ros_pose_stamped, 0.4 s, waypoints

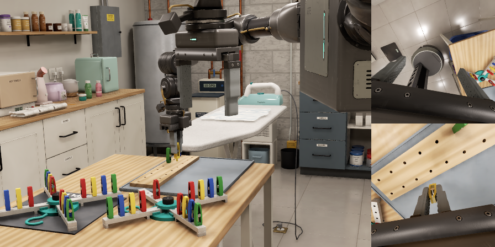R 473 -487 97, 1 0 -100, -61 -79 0, 15. L 384 312 356, 0 0 -100, 60 -80 0, 110. Base. Camera 400 1124 469, 2 -98 -17, -100 -2 -3
right_pose: {position: {x: 0.4734, y: -0.4870, z: 0.0970}, orientation: {x: -0.947, y: 0.321, z: -0.003, w: 0.000}}
right_gripper: {position: 0.0148}
left_pose: {position: {x: 0.3836, y: 0.3116, z: 0.3558}, orientation: {x: 0.949, y: 0.315, z: -0.001, w: 0.001}}
left_gripper: {position: 0.1100}
base: {forward: 0.0000, left: 0.0000, turn_left: 0.000}

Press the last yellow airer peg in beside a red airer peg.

right_pose: {position: {x: 0.5127, y: -0.3266, z: 0.0952}, orientation: {x: -0.899, y: 0.439, z: -0.001, w: 0.001}}
right_gripper: {position: 0.0000}
left_pose: {position: {x: 0.3834, y: 0.3116, z: 0.3547}, orientation: {x: 0.949, y: 0.315, z: -0.001, w: 0.001}}
